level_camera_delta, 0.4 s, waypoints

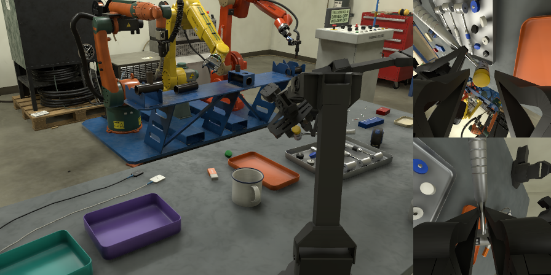R 327 441 1088, -18 67 -72, -30 -73 -61, 7. L 274 426 1070, 32 70 64, -76 59 -27, 37. Camera 582, 0 39 92, 100 -1 0

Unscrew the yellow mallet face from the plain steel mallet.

R500500500500500500493 L498501500532571566500
